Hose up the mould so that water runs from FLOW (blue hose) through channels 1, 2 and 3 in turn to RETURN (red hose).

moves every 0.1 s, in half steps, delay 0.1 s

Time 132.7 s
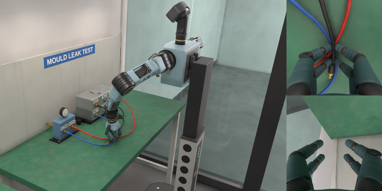C523 R522689809456577546433505426045t519469631i519531631m481530631r481469631e614612789 L474735629510598517586500449005t519509632i519487632m481487631r481508632e489624572

L500496500
L500480500
L501460504500502500500
L502434513498508501500
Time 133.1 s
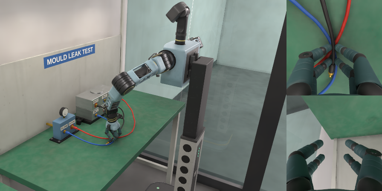C523 R521689809456577546433505426045t519469631i519531631m481530631r481469631e614612789 L474733629510598517586500449005t519508632i519488632m481487631r481508632e489623572

L504414526495516504500
L504398544491526509500
L508390559488534511500
L508386569487538512500e477482516
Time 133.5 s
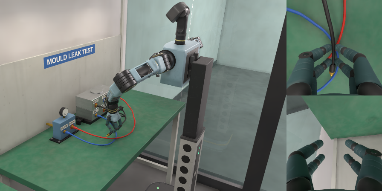C523 R522689809456577546433505426045t519469631i519531631m481530631r481469631e614612789 L475719634509599513581501441005t519508632i519488632m481487631r481508632e491619569

L505388573487542512500e465482530
L505394575488544511500
L506406577490546510500
L507422579491546509500
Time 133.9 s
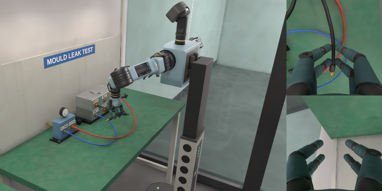C523 R521689809456577546433505426045t519469631i519531631m481530631r481469631e614612789 L475704644505600506567501426005t519508632i519488632m481487631r481508632e486617573

L507438579493548507500
L507456581496548505500
L504472581498548504500
L504484581500548503500
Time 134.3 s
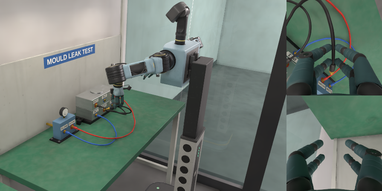C523 R522689809456577546433505426045t519469631i519531631m481530631r481469631e614612789 L476692659501600500542500409005t519508632i519488632m481487631r481508632e478616583

L503494579501548502500e464500583
L503502579500550500500
L502508578500550500500
L502516578500550500500
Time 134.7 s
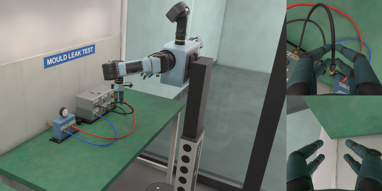C523 R522689809456577546433505426045t519469631i519531631m481530631r481469631e614612789 L476691672500600499515499401005t519508632i519488632m481487631r481508632e471616597

L500522579503548500500
L500532579503548500500
L500540579503548500500
L500548579503548500500
